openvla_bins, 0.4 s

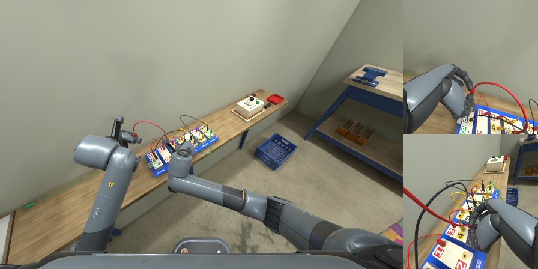R -119 70 677, -58 15 80, 70 -41 58, 0, tips 16 37 107, 24 50 107, 6 44 68, -13 40 59. L -265 13 546, 41 4 91, 89 21 -41, 0, tips 16 -35 108, 25 -56 110, 6 -45 63, -14 -43 57. Base. Head 0 48. Camera 624, 0 -67 -74

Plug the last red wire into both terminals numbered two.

128 132 133 128 128 128 0 128 128 128 128 128 128 128 128 125 128 128 127 128 128 128 128 128 128 0 128 128 128 128 128 128 128 128 128 128 128 128 128 128 128 128 128
